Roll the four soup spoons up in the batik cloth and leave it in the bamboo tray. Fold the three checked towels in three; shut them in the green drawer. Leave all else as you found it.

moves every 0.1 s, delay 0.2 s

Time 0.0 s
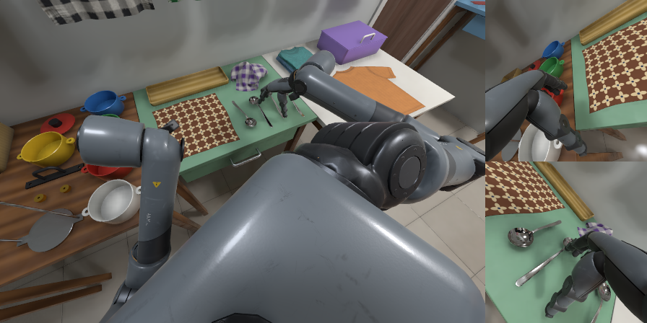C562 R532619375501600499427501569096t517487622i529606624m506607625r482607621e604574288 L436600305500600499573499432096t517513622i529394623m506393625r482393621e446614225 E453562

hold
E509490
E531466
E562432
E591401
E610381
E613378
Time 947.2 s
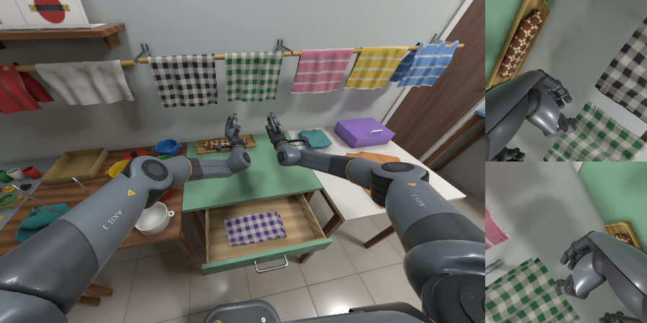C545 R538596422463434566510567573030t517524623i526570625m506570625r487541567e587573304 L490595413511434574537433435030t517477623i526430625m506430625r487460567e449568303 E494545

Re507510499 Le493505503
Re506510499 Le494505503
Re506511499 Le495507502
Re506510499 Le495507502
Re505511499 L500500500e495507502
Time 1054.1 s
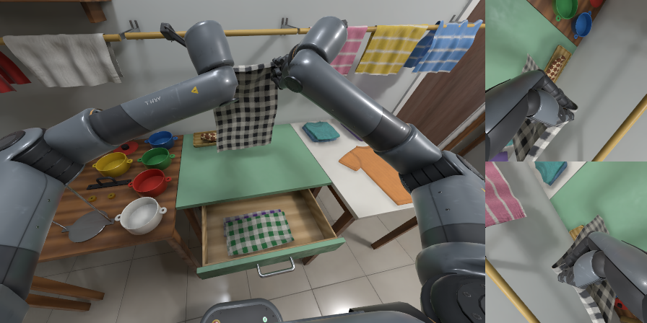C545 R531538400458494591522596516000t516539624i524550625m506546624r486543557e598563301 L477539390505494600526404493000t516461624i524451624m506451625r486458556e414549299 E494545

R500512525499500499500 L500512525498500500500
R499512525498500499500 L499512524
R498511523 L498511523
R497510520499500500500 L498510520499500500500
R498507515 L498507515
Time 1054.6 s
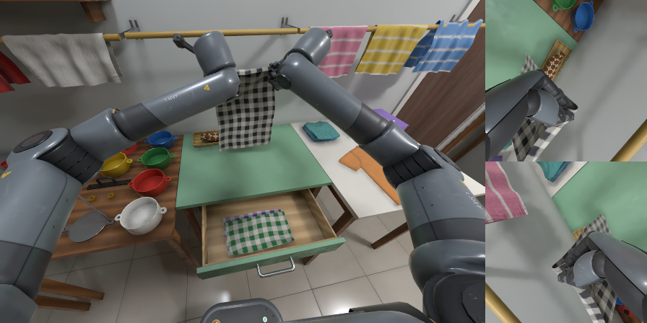C545 R531545414458497591522597513000t516539624i524550625m506546624r486543557e592563305 L477546404505497600526403495000t516461624i524451624m506451625r486458556e421551301 E494545

R499504509 L499504509
R500503504 L500502504
hold
hold
hold
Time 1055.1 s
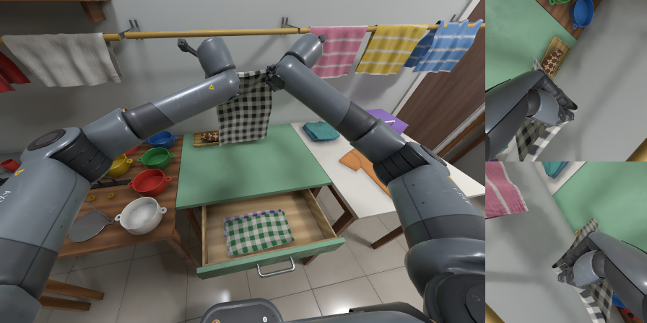C545 R530548421458498591522597513000t516539624i524550625m506546624r486543557e587563307 L476549410505498600526403496000t516461624i524451624m506451625r486458556e424551303 E494545

hold
hold
hold
hold
hold
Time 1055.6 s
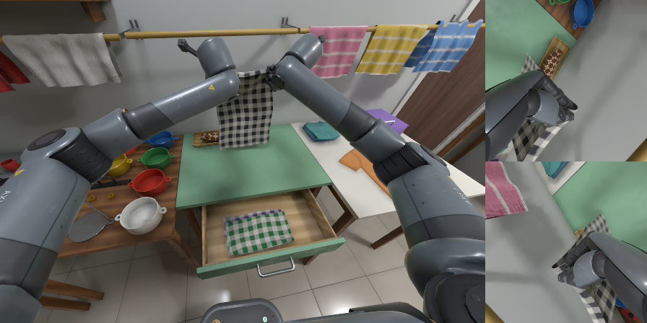C545 R530548420458498591522597513000t516539624i524550625m506546624r486543557e587563307 L476549410505498600526403496000t516461624i524451624m506451625r486458556e424551303 E494545

hold
hold
hold
hold
hold
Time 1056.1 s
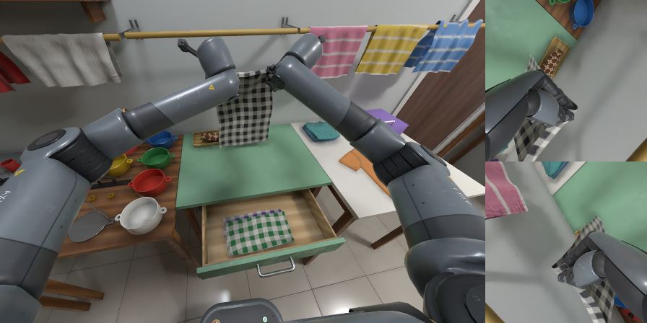C545 R530548420458498591522597513000t516539624i524550625m506546624r486543557e587563307 L476549410505498600526403496000t516461624i524451624m506451625r486458556e424551303 E494545

hold
hold
hold
hold
hold
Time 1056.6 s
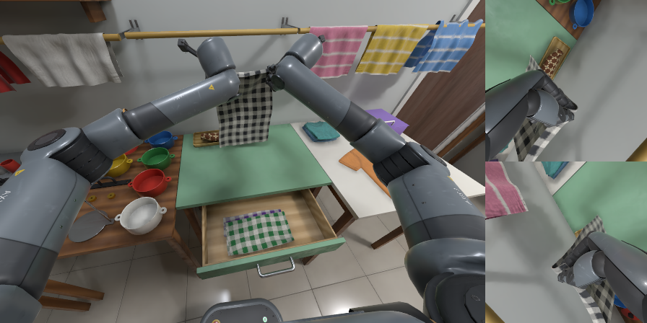C545 R530548420458498591522597513000t516539624i524550625m506546624r486543557e587563307 L476549410505498600526403496000t516461624i524451624m506451625r486458556e424551303 E494545

hold
hold
hold
hold
hold
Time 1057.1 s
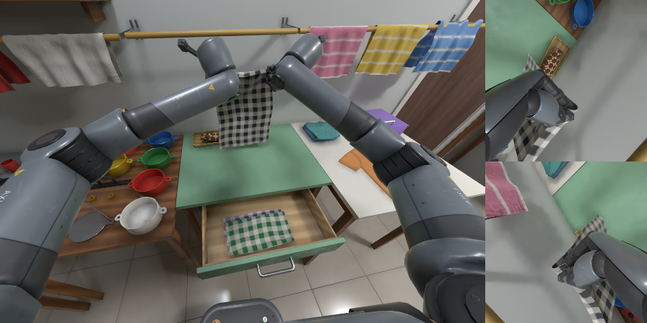C545 R530548420458498591522597513000t516539624i524550625m506546624r486543557e587563307 L476549410505498600526403496000t516461624i524451624m506451625r486458556e424551303 E494545

hold
hold
hold
R499503502499500500500 L499503502499500500500
R498508505 L498508505
R498515505498500500500 L499515505498500499500
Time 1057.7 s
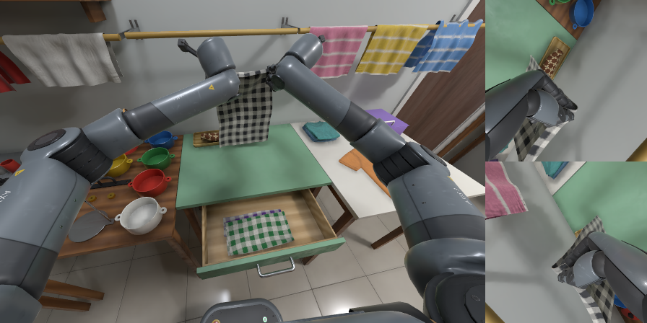C545 R530548420458498591522597513000t516539624i524550625m506546624r486543557e587563307 L476549410505498600526403496000t516461624i524451624m506451625r486458556e424551303 E494545

R500519502 L500520502
R502518494498500499500 L501519494498500500500
R503516485498500499500 L503515486498500500500
R504512480498500500500 L504512481498500499500
R504512480498500500500 L503513480498500499500
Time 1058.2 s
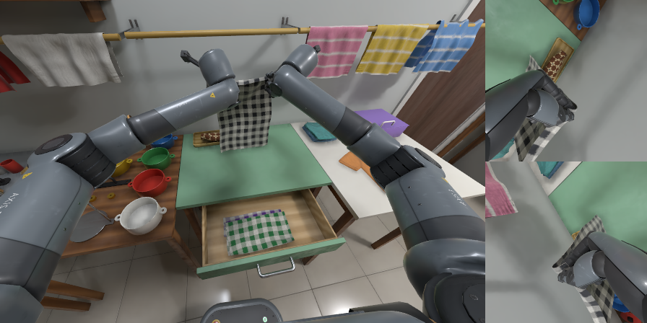C545 R530556421458501591523597510000t516539624i524550625m506546624r486543557e587566306 L476557410505501600525403499000t516461624i524451624m506451625r486458556e424554302 E494545

R504513481 L503513481498500500500
R504514482498500499500e511511489 L503515482498500500500
R504514483 L503515483
R503514482498500500500 L503515482499500500500
R503514482 L504514482498500500500
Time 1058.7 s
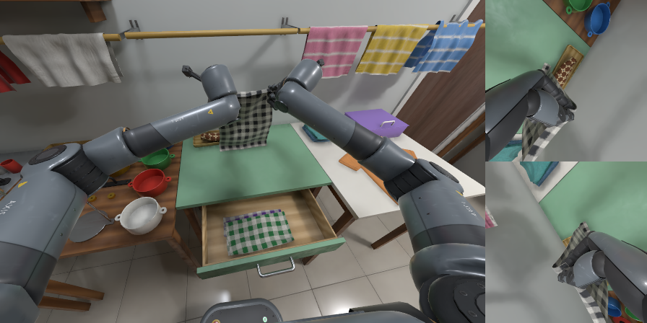C545 R532564411458504591524597507000t516539624i524550625m506546624r486543557e595571301 L478565400506504600524403503000t516461624i524451624m506451625r486458556e419559300 E494545

R504513482499500500500 L504513482
R504513481498500500500 L503513481498500499500
R504513480 L503514481
R503512480499500499500 L503512480499500500500
R504511480499500499500 L504512480499500500500
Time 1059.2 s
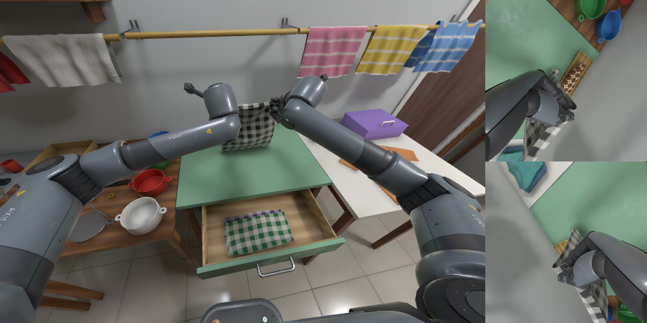C545 R534572401458507591524597504000t516539624i524550625m506546624r486543557e601575294 L480573390506507600524403505000t516461624i524451624m506451625r486458556e415564298 E494545

R504511481498500500500 L504511480498500500500
R504512481 L504512481
R503513481499499500500 L504513482498500500500
R503514482498500499500 L503514482
R503514483498500499500 L503515483498499499500
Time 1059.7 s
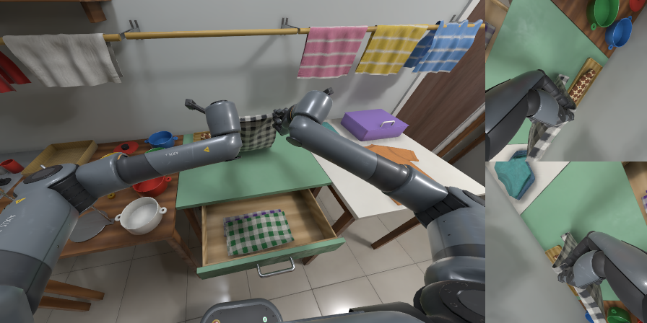C545 R536579390459509591524597502000t516539624i524550625m506546624r486543557e607577287 L482579380506509599523403507000t516461624i524451624m506451625r486458556e413568296 E494545

R503516483498500500500 L503516484
R504517484498500500500 L504517484498500499500
R503517485498500500500 L503517484498500500500
R503517486498500499500e505506488 L502518485498500500500
R503518486497500499500 L502519486498500500500
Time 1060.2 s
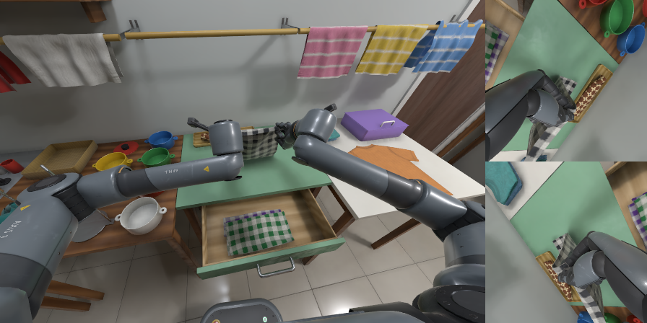C545 R538587381458512590525597498000t516539624i524550625m506546624r486543557e612578280 L484588370506512599522403511000t516461624i524451624m506451625r486458556e411572293 E494545

R502518486 L503518486498500499500
R502518486498500500500 L503518486498500499500
R502518486498500500500 L503518487498500500500
R503518487498500500500 L503519487497500500500
R503519487498500499500 L503519487
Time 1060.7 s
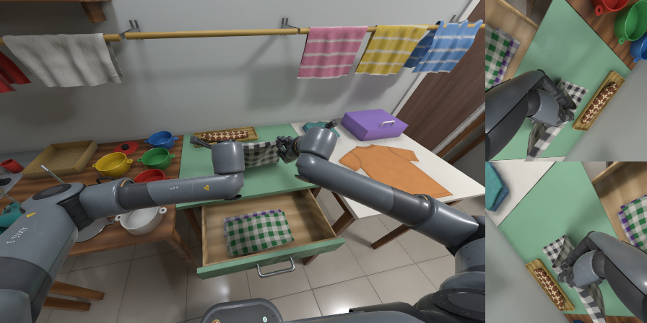C545 R539597373458516590526597495000t516539624i524550625m506546624r486543557e615581273 L485598362506516599522403514000t516461624i524451624m506451625r486458556e410577291 E494545

R502519486498500499500 L502519486498500500500
R502518486498500500500 L502519486498500499500
R502517487498500500500 L503518486498500499500
R503518486498500500500t504529487e502505488 L503519486498500500500
R503518486498500500500 L503518486498500500500
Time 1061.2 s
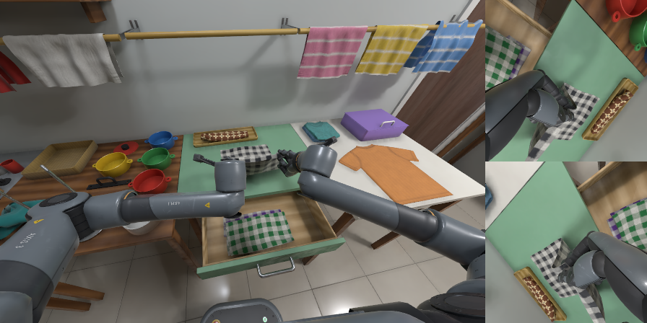C545 R541608366459519589526596491000t516539624i524550625m506546623r486543557e617582267 L487608355506520598521404518000t516461624i524451624m506451625r486458556e410582289 E494545

R503518486498500499500 L503518486497500499500
R502518485497500499500 L503517485
R502517485 L503518485498500500500
R503517485498500500500 L503518485497500500500e501512493
R503517486497500500500 L503517486497500500500
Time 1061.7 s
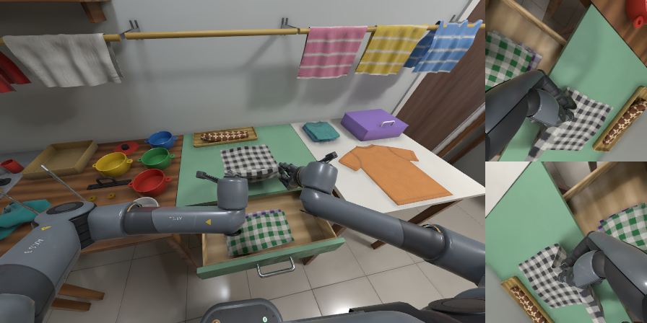C545 R542618358459523588527595487000t516539624i524550625m506545623r486543557e619584261 L488618347506523597520404522000t516461624i524451624m506451625r486458556e410586286 E494545

R503517486497500500500 L503517485498500499500
R503518486498500499500 L502518486498500499500
R502518486498500499500 L502519486497500500500
R502518486497500500500 L503518486497500500500
R502518486497500500500e500504490 L503518486497500499500
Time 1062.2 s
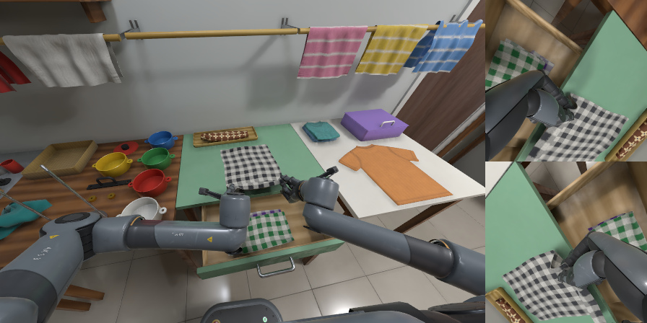C545 R544628350459527587528595483000t516539624i524550625m506545623r486543557e620584255 L490628339506527596519405526000t516461624i524451624m506451625r486458556e411592283 E494545

R503517488497500499500e499505491 L502517488497500499500
R502515490496500499500 L502515490497500499500
R501511493 L501511492497500500500
R501508495498500500500 L501508495497500500500
R501504497 L500504497
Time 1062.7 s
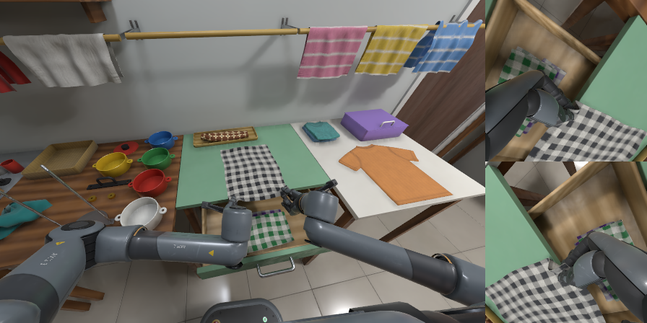C545 R545637343459533585529593478000t516539624i524550625m506545623r486543557e620586250 L491638332507532594518407531000t516462624i524451624m506451625r486458556e412596280 E494545

L500501499
hold
hold
hold
R500501500t504528487m500490494 L500501500t505470487m500513493
R500502499t503523491i499489495m500494496r500499502 L500502499t504476491i499510496m500509495r500500502
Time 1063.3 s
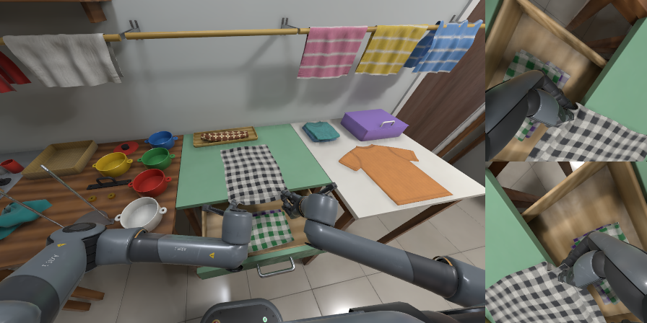C545 R545639341459534585529593476000t516539624i524550625m506545623r486543557e620586250 L492640331507535593518408533000t516462624i524451624m506451625r486458556e412596279 E494545

R500502499t501508497i500501499m500505500r500499505 L500502499t502492496i500496500m500498498r500502506
R500502499t500492499i501513500m500517501r500497507 L500502499t501507499i501487501m500486500r500501507
Rt500487499i502516500m500519501r500498507 Lt501512499i502482500m500482500r500501506
Rt500486500i501515500m500517501r500500505 Lt501514499i502482498m500485500r500501505
Rt500493500i501506500m500507501 Lt500507500i501491499m500494500
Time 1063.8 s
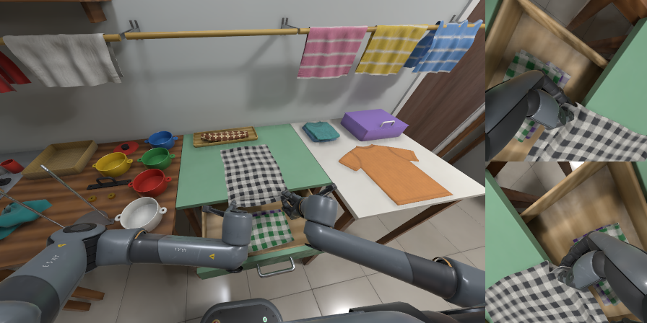C545 R545640341459534585529593476004t517536623i524557625m506556624r487540563e620586249 L492641330507535593518408533004t517464623i524444626m506443624r487459563e412597279 E494545

Rt500499500m500501500 Lt500501500i500499500
Ri500498500 Lm500501501
Ri500499500m500499500
Lm500501500
hold
hold
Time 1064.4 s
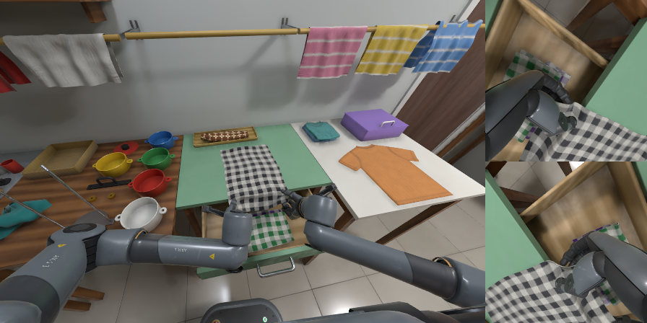C545 R545640341459534585529593476023t517527623i525566625m506566625r487541566e620586249 L492641330507535593518408533023t517473623i525434624m506434625r487460567e412597279 E494545

R503501500t500499500i500501500m500501500 L497501499t500501500i500499500m500499500
R506501500t500498500i500502500m500502500 L494501497t500502500i500498500m500498500
R510501500 L491501496
R512501499t500497500i500503500m500502500 L489501495t500503500i500497500m500497500
R513501500m500502500 L488502495
R513502500t500498500i500502500m500502500 L487502495t500503500i500497500m500497500
R513502500t500498500i500502500m500502500 L487502495
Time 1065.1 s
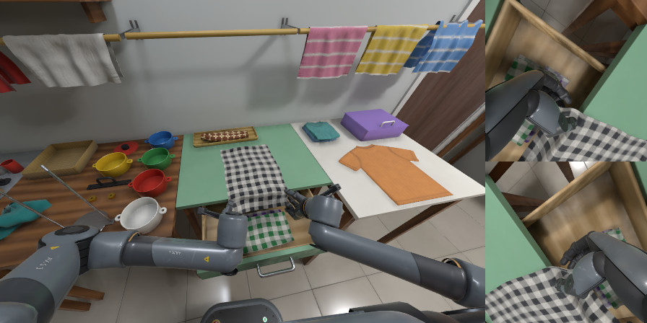C545 R549641341459534585529593476027t517525623i525569625m506568625r487541566e622583248 L488641329507535593518408533027t517475623i525431624m506431625r487460567e409596277 E494545

R512502500t500498500i500502500m500502500 L487502496t500502500
R510502500 L491501497i500499500m500499500
R507501500 L495500498
L497501499
hold
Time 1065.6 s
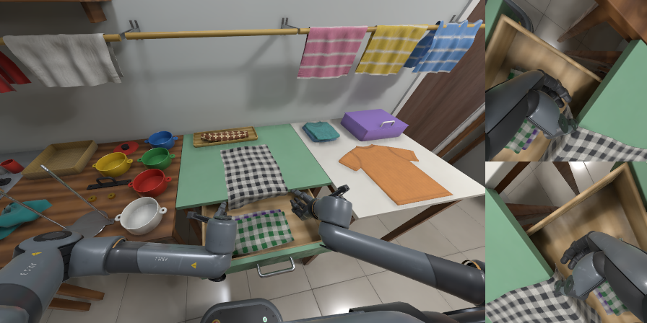C545 R556642341459534585529593476033t517522623i526572625m506572625r487541566e624577246 L482642326507535593518407533033t517478623i526428624m506428625r487460567e403594274 E494545

hold
hold
hold
hold
hold
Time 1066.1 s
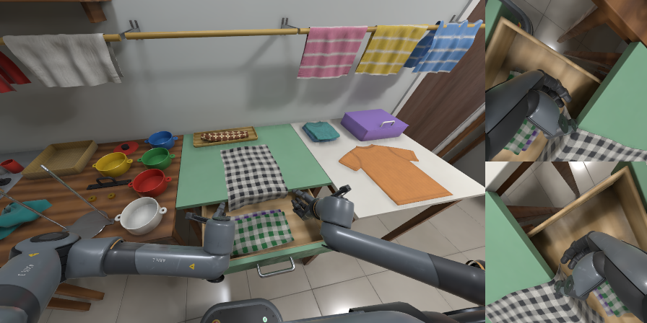C545 R557642341459534585529593476033t517522623i526572625m506572625r487541566e625577245 L481643326507535593518407533034t517478623i526428624m506428625r487460567e402594273 E494545

Re498502499 Le500497498
R500501500e497501498 Le501495498
Re497499499 Le501493498
R500500500e497498500 Le501493498
Re497497499 Le501492498
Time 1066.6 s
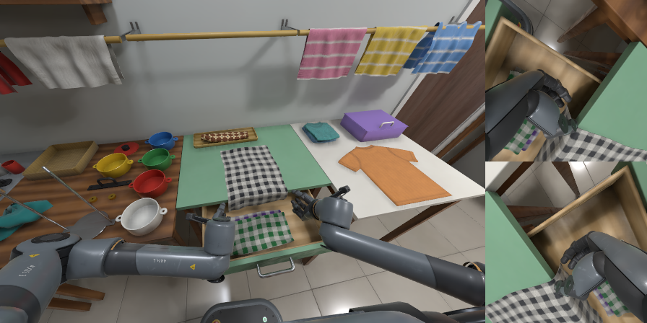C545 R557644341459534585529593476033t517522623i526572625m506572625r487541566e624579245 L481644326507535593518408533034t517478623i526428624m506428625r487460567e402595273 E494545

Re496496499 Le501490497
R500501500e495496499 L500501500e502489497
Re495495499 Le502488497
Re495495499 Le503488497
R500500500e494494498 Le503486497
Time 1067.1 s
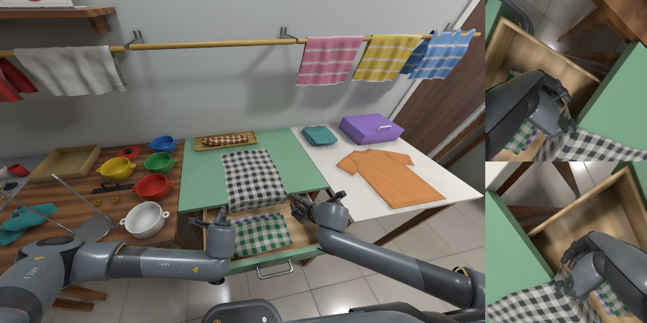C545 R557651341459534585529593476033t517522623i526572625m506572625r487541566e622583244 L481651326506535594518407533034t517478623i526428624m506428625r487460567e403597272 E494545

Re493493498 Le503485497
Re493492499 Le504485497
R500500500500501499500e493492499 Le504485497
R500500500e492492499 Le504485497
Re492491498 Le504485497
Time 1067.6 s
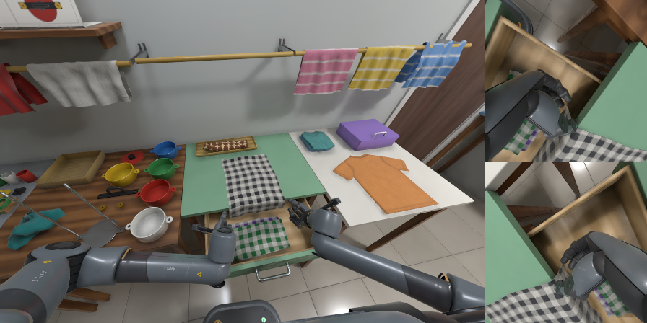C545 R557661341459534584529593476033t517522623i526572625m506572625r487541566e619590243 L481662326506535594518408533034t517478623i526428624m506428625r487460567e405600270 E494545

Re492491498 L500500500e505485498
R500500500e492491498 Le505485498
Re492490499 Le505485497
Re492490499 Le506485497
Re491490499 Le506485498
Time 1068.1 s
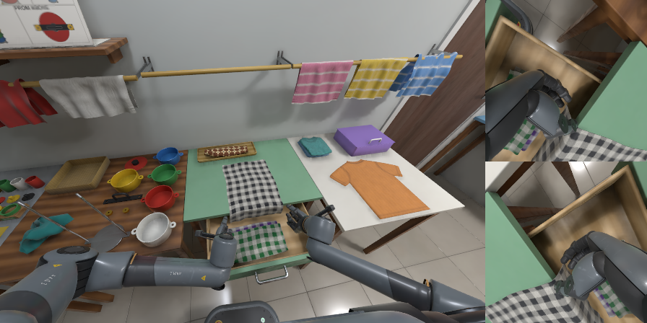C545 R557672341460535585529593476033t517522623i526572625m506572625r487541566e615597242 L481673326506535594518407533034t517478623i526428624m506428625r487460567e408603269 E494545

Re491490499 Le506485498
Re491490500 Le507486497
Re490490500 L500499500e507486497
R500500500e490490500 Le508485498
Re489490500 Le508485498
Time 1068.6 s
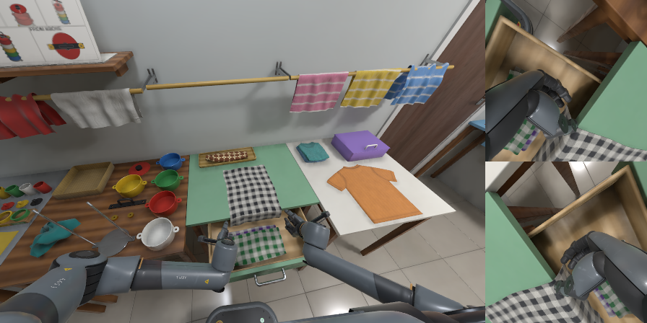C545 R557684341459535585529593476033t517522623i526572625m506572625r487541566e610603242 L481685326506535594518408533034t517478623i526428624m506428625r487460567e412607267 E494545

Re489490500 L500500500e508486497
Re489490500 Le509486497
Re489489500 Le509486497
Re490491500 Le508487498
Re492493500 L500499500e506490499
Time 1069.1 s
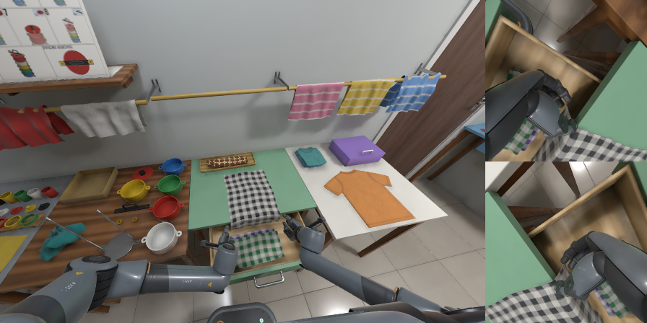C545 R557695341459535585530593476033t517522623i526572625m506572625r487541566e604608242 L481696326506535594518408533034t517478623i526428624m506428625r487460567e417610266 E494545

R500499500e494494501 Le505492499
Re495494501 Le504493498
Re495495501 Le504494499
hold
Re497498500 L500499500e501497499
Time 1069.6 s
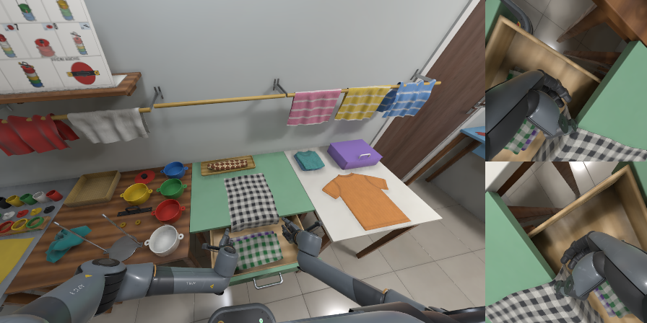C545 R557702341459535584530593476033t517522623i526572625m506572625r487541566e599612242 L481703326506535593518408533034t517478623i526428624m506428625r487460567e421612265 E494545

Le501497499
hold
hold
hold
R501497501500504502500 L499497501501497498500
